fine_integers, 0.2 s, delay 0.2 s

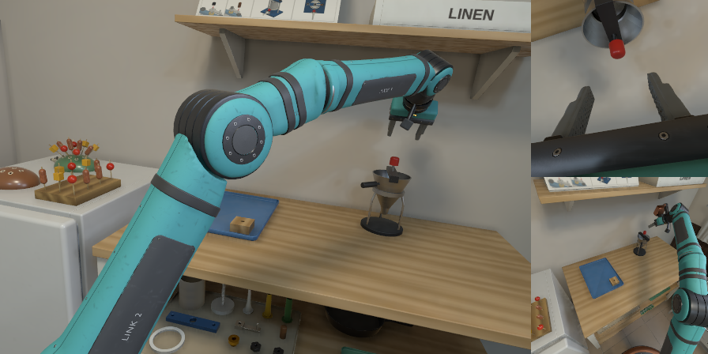R 905 -437 329, 70 7 -71, -8 100 2, 66. Camera -147 -384 439, 91 31 -27, 34 -94 9
90506,-43748,32853,-846,23632,663,6557

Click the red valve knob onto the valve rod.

done
